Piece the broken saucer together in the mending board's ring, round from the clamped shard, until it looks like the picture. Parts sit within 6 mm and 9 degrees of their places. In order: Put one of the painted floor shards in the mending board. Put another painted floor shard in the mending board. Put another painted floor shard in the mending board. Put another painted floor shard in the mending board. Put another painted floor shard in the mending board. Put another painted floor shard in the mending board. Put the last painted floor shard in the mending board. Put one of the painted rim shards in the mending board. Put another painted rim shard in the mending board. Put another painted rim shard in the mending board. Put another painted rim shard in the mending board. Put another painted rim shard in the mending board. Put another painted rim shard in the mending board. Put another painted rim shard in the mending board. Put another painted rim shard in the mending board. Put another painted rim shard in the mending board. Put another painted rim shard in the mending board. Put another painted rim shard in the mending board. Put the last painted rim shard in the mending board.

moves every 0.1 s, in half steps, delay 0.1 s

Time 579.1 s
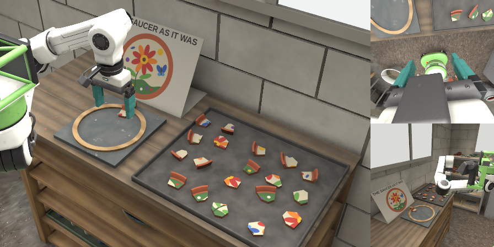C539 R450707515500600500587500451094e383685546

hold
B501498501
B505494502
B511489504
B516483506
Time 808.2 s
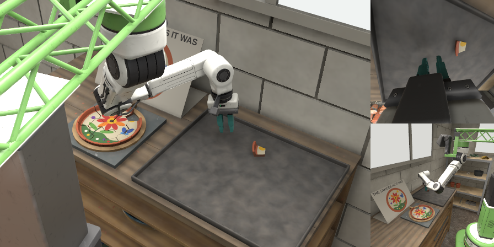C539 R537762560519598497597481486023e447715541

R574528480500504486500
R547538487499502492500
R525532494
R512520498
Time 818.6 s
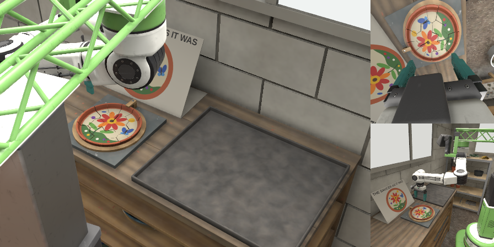C539 R429734584500600500433500425094e386667514

done
